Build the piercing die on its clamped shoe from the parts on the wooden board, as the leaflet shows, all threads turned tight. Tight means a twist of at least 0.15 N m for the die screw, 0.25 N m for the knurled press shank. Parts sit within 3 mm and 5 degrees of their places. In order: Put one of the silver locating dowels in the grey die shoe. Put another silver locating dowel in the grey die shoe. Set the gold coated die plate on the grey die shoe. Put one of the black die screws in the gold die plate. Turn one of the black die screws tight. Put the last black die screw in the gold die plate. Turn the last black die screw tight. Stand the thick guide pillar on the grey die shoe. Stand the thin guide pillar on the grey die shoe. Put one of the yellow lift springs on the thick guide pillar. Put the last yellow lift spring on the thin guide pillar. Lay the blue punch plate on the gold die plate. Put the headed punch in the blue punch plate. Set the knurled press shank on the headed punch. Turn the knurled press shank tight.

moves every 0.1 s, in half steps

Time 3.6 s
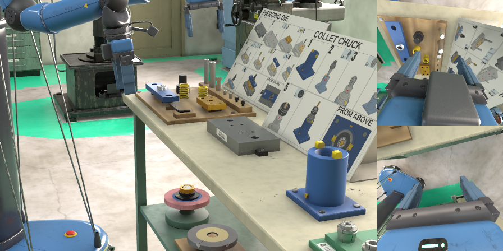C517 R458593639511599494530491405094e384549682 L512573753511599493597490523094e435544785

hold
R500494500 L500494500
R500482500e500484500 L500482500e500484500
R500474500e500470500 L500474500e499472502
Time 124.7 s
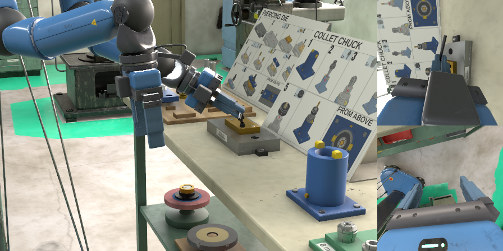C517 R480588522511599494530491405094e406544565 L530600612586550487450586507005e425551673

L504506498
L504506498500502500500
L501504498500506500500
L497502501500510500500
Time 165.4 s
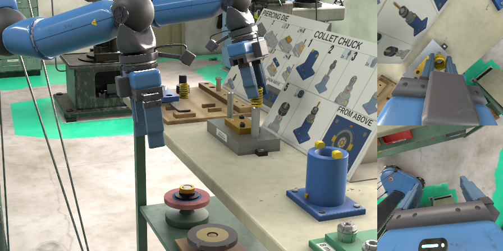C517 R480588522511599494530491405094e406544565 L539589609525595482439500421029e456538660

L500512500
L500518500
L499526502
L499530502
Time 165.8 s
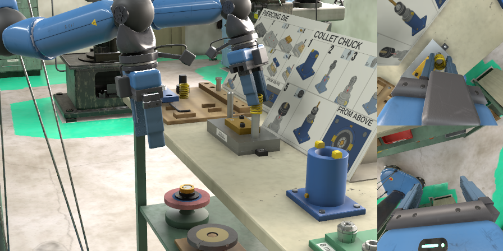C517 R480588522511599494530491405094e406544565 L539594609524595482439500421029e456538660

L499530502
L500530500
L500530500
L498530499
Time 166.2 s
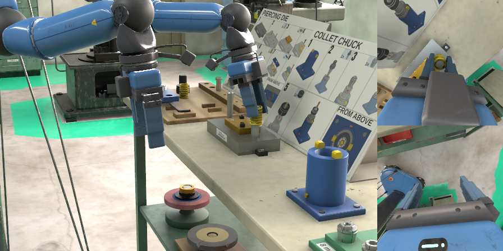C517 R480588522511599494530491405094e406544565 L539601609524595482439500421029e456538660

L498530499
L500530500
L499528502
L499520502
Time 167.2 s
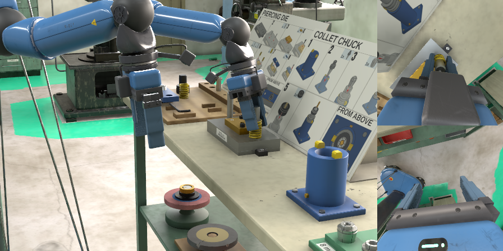C517 R480588522511599494530491405094e406544565 L539608609525595482439500421029e457537659

hold
hold
L500500500
hold
hold
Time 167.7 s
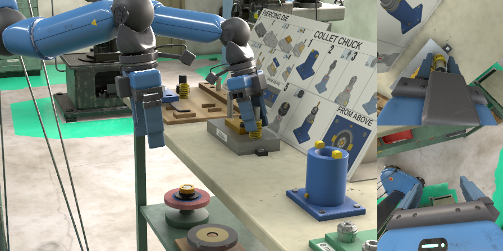C517 R480588522511599494530491405094e406544565 L539608609525595482439500421040e457537659

L499474502
L499448502
L499430502
L496424507500500500508
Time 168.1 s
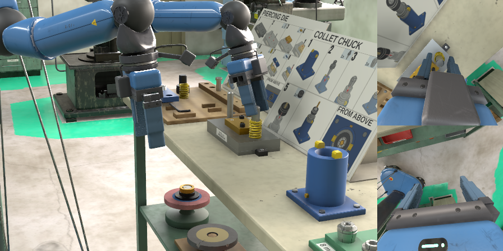C517 R480588522511599494530491405094e406544565 L539596610525595481439500421040e455538660

L486434536500492500500
L473454571502484501500
L464476593501480503500
L462494604499478502500
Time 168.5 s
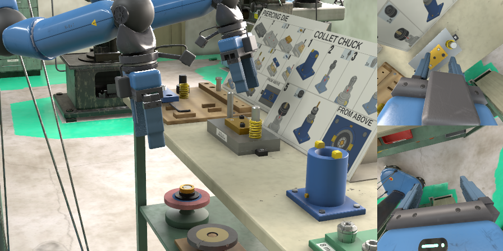C517 R480588522511599495530491405094e406544565 L533588626526595484449500414048e448544667

L461508605500476500500
L459512604502476501500
L460514603502478501500
L463516602502478501500
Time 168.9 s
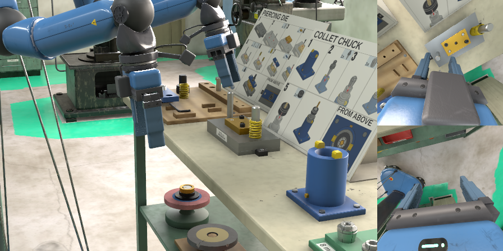C517 R480588522511599495530491405094e406544565 L525590649529595489464500407048e435550677

L462516604502476501500
L459514604500476500500
L460514603500478500500
L460516603502478501500
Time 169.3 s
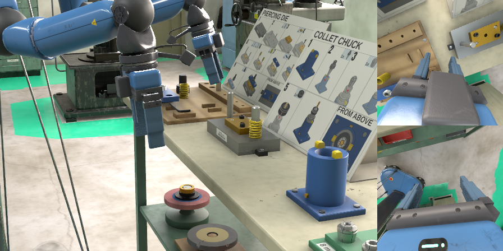C517 R480588522511599495530491405094e406544565 L516593672530595494481500402048e422552683

L460516603502476501500
L463514602502476501500
L463514602502478501500
L460514603502478501500
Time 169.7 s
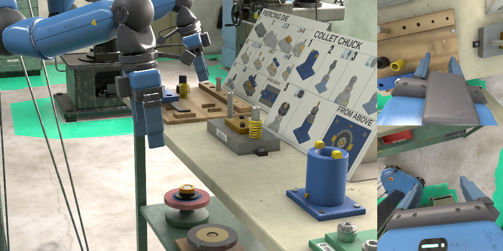C517 R480588522511599495530491405094e406544565 L508596694529596499498500400048e413553685

L460514603502478501500
L463514602502478501500
L463516598502478501500
L466516590500480500500
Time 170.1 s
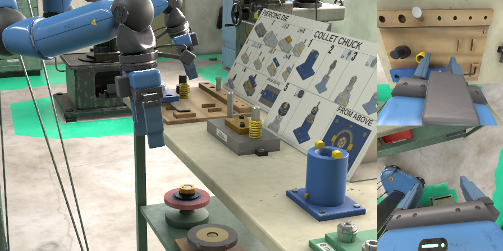C517 R480588522511599495530491405094e406544565 L500600716529596504515500401048e410552683

L471516574500482500500
L478516557502486501500
L488516537502492501500
L494514520502496501500
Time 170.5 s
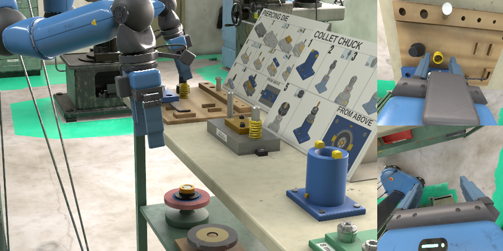C517 R480588522511599494530491405094e406544565 L495603727528596506523499403048e410552683

L497508508
hold
hold
L500500500
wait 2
L500514500
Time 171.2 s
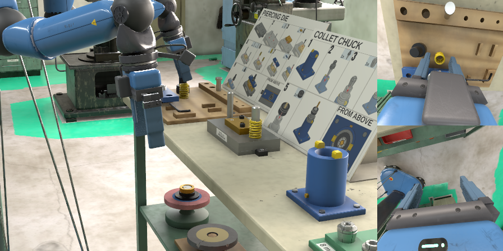C517 R480588522511599494530491405094e406544565 L495604728528596507524500403048e410552683

L499530497500498500500
L499536497
L498532499
L500524500
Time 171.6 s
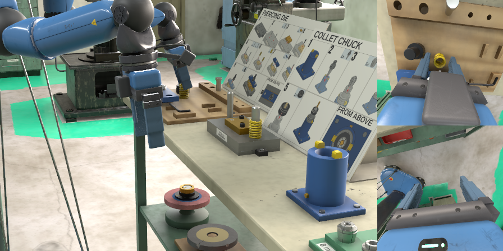C517 R480588522511599494530491405094e406544565 L495611727528596507525500403048e410552683

L500516500
L500508500
hold
hold
L500498500500500500460
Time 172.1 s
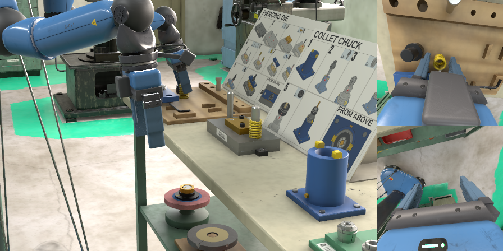C517 R480588522511599494530491405094e406544565 L495613727528596507525500403048e410552683

L500498500500500500460
L500500500500500500460
L500500500500500500460
L500500500500500500470
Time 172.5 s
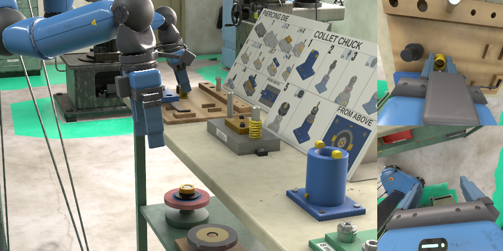C517 R480588522511599494530491405094e406544565 L495613727528596507525500403029e410552683

hold
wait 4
L500478496500502500500
L504458486500504500500
L516450460500508500500
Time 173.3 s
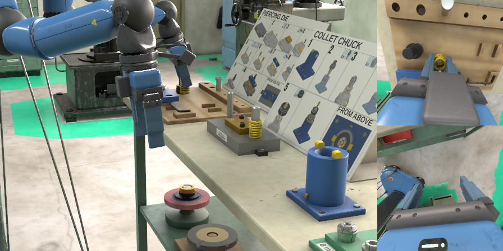C517 R480588522511599494530491405094e406544565 L496609726528596507523500403029e410552683

L525450435500512500500
L531454418500516500500
L536464411497518501500
L538470408497520501500
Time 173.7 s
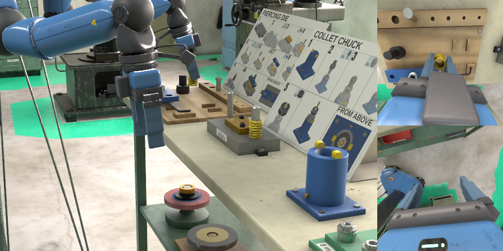C517 R480588522511599494530491405094e406544565 L503598707528596503511501401029e410552684

L536474407498520499500
L537476405498520499500
L537478405500520500500
L537478405500520500500
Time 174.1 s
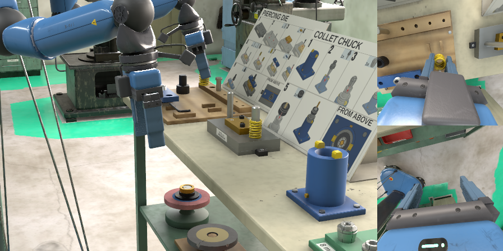C517 R480588522511599494530491405094e406544565 L511593686529596500496501400029e415553685

L537478405497520501500
L537478405497520501500
L536478407500520500500
L535480413500518500500
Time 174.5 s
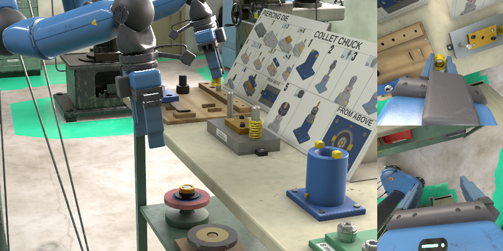C517 R480588522511599494530491405094e406544565 L519589665528596496481501402029e425552683

L531482422498516499500
L526486434498514499500
L522490443497512501500
L517494456499510502500
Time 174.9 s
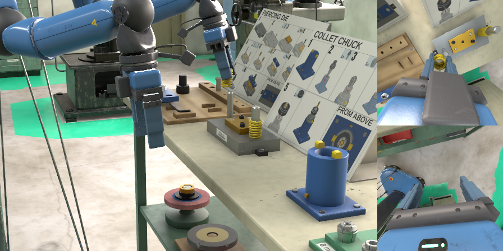C517 R480588522511599494530491405094e406544565 L525586651527596492471500404029e434550679

L512498467500506500500
L510502478500504500500
L506504487500504500500
L502502494
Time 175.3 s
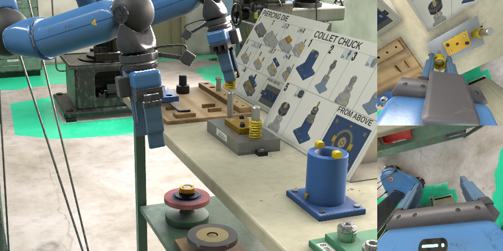C517 R480588522511599494530491405094e406544565 L527587647526596491468500405029e437549677

hold
hold
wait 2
L502502501
L502506501498500499500
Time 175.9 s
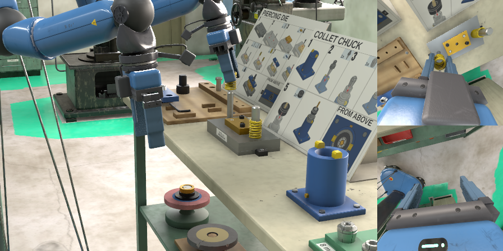C517 R480588522511599494530491405094e406544565 L527587647527596491468500405029e437549677

L500506500
L499508502
L500508500
L500512500
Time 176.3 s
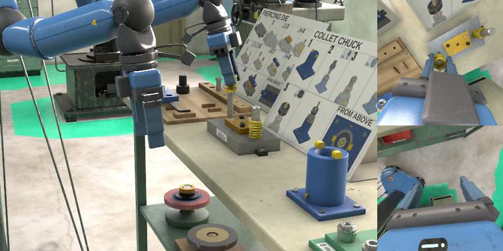C517 R480588522511599494530491405094e406544565 L527589647527596491468500405029e437549677

L498520499
L498526499
L500530500
L499532502
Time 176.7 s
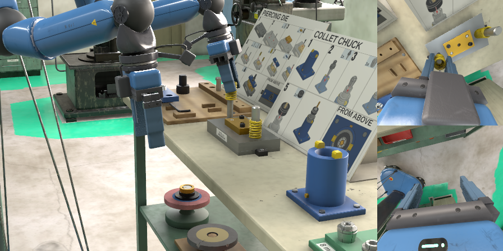C517 R480588522511599494530491405094e406544565 L527595647527596491468500405029e436549677

L499530502
L500530500
L498530499
L498530499
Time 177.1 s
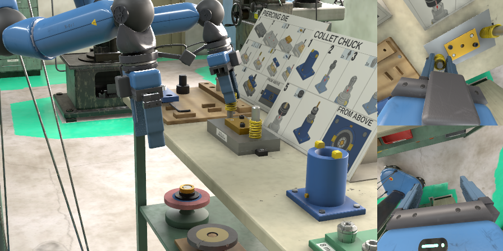C517 R480588522511599494530491405094e406544565 L527602647527596491468500405029e435550677

L499530502
L499528502
L500520500
L500510500
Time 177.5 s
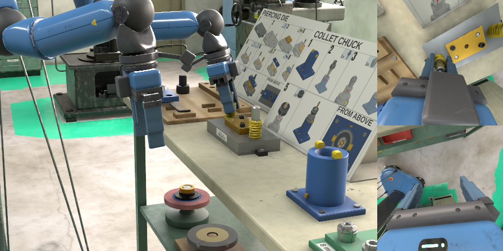C517 R480588522511599494530491405094e406544565 L527608647527596491468500405029e435550677

L500502500
hold
hold
L498500499500500500511
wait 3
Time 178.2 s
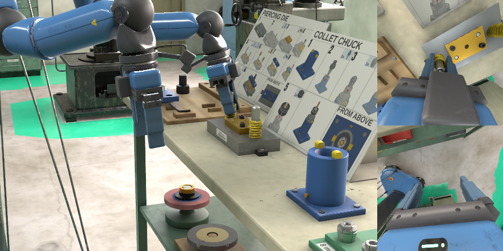C517 R480588522511599494530491405094e406544565 L527608647527596491468500405029e435550677

hold
hold
hold
hold
L500478500
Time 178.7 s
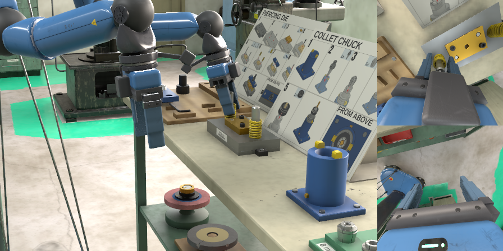C517 R480588522511599494530491405094e406544565 L527608647527596491468500405040e435550677

L500452500
L500434500
L497426505502502501528
L482434529502508504500
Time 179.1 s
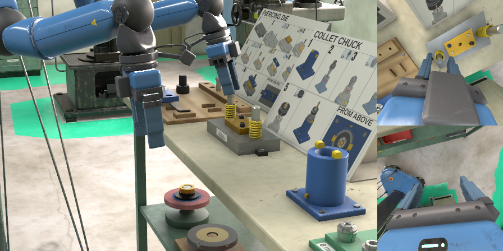C517 R480588522511599494530491405094e406544565 L526593648527596491466500406040e435550677

L464454555504518505500
L451478576506524506500
L445498586507528507500
L443510589507530507500
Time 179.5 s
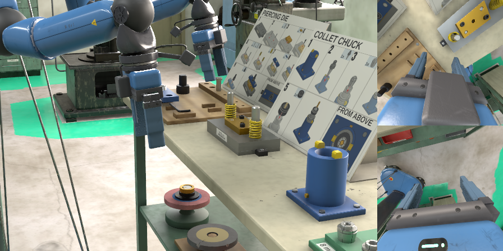C517 R480588522511599495530491405094e406544565 L515589664521597490449502414068e428551682

L443516589507530507500
L444520587507528507500
L444520587507528507500
L443520589509530508500
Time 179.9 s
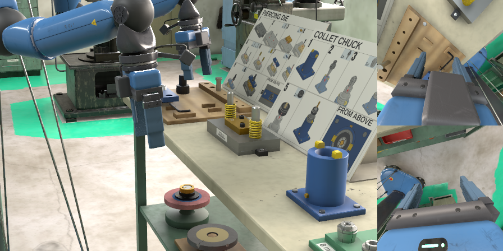C517 R480588522511599495530491405094e406544565 L503593684514599491431503427068e418552685

L443522589509530508500
L441522588507528507500
L443520589507528507500
L444520587509528508500
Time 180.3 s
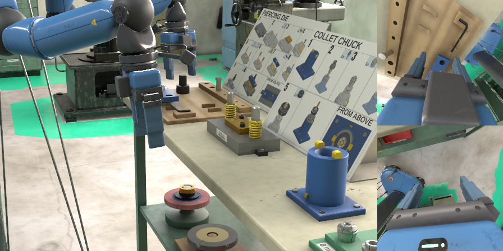C517 R480588522511599495530491405094e406544565 L491598703507600494417503444068e412553684

L444522587509528508500
L447522582507528507500
L454522575508524505500
L463522562507520504500
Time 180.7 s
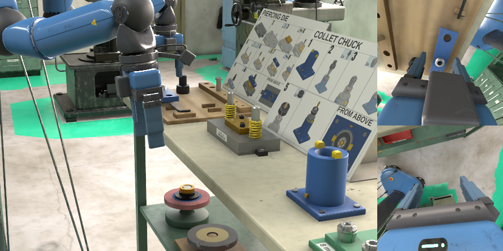C517 R480588522511599495530491405094e406544565 L480602720502600498408501461068e410552683

L470520547505516503500
L479518532505510503500
L489514517
L496508507502502501500
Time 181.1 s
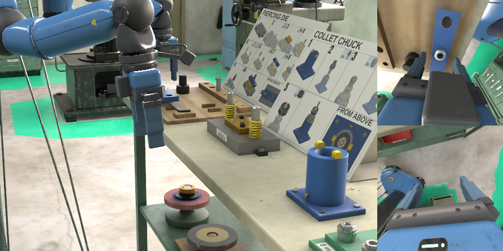C517 R480588522511599494530491405094e406544565 L476606726500600500405500468068e410552682

hold
hold
L500500500
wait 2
L500516500
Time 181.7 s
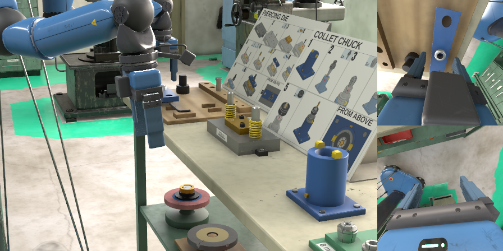C517 R480588522511599494530491405094e406544565 L476606726500600500405500468068e410552682

L498532499498498499500
L498536499
L500534500
L500528500
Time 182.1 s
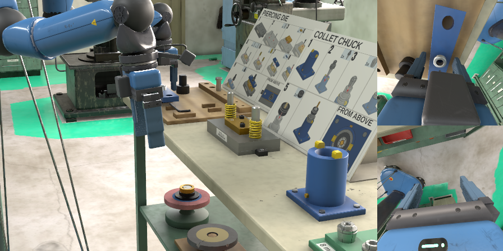C517 R480588522511599494530491405094e406544565 L476614726500600500406500467068e410552682

L500518500
L500508500
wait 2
L500498500500500500460
L500498500500500500460
L500500500500500500460
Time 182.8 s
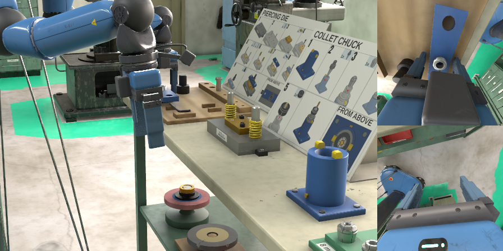C517 R480588522511599494530491405094e406544565 L476616726501600500406500467068e410552682

hold
hold
L500498500500500500460
L500498500500500500490
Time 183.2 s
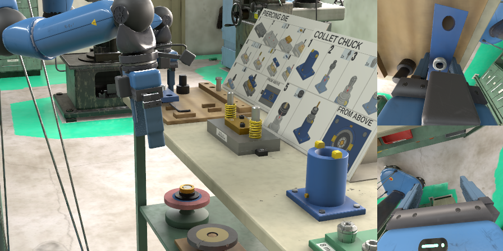C517 R480588522511599494530491405094e406544565 L476616726500600500406500467050e410552682

L500498500500500500490
L500498500500500500490
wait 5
L502478494
L506458483
L520444461
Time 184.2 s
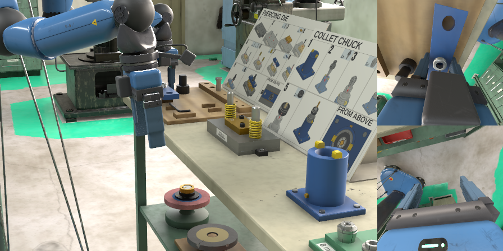C517 R481588522511599494530491405094e406544565 L477613724500600499406500467050e409552682

L529438433
L536448414
L539462406
L542472406
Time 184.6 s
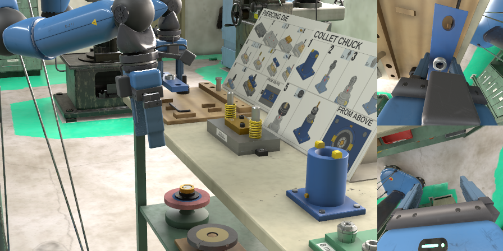C517 R480588522511599494530491405094e406544565 L484603707500600500406500467050e408552683

L542476406
L542478406
L542478406
L542478406
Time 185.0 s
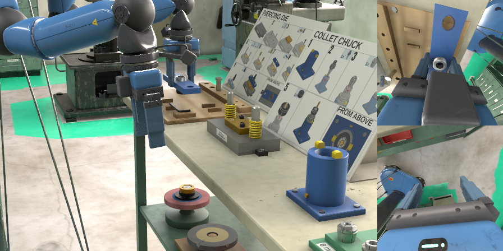C517 R481588522511599494530491405094e406544565 L493600686500600500406500467050e414553685

L543476404
L541476403
L541476403
L543478404
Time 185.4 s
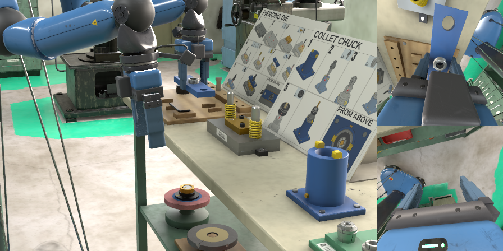C517 R481588522511599494530491405094e406544565 L502597665500600500406500467050e425552682

L542478406
L540476409
L537476417498502499500
L532480428
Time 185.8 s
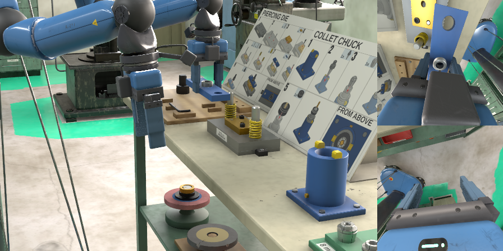C517 R481588522511599494530491405094e406544565 L511594646500600500405500468050e437549675

L527482439
L521482452
L517482463
L510486473
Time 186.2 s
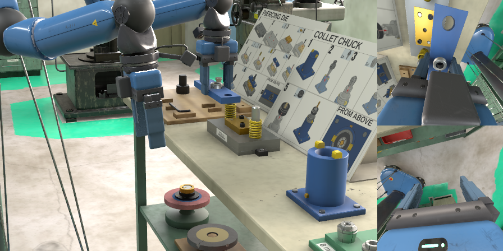C517 R481588522511599494530491405094e406544565 L516593634500600500405500468050e444546669

L506488483
L503488492
hold
hold
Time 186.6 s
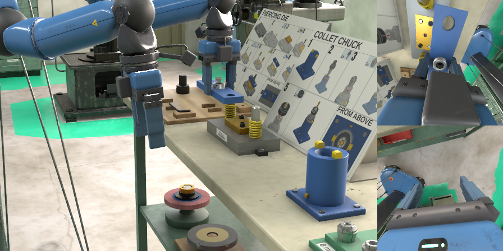C517 R481588522511599494530491405094e406544565 L517592632500600499405500468050e446545668

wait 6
L497490501
hold
hold
hold
L514490497
L531490492
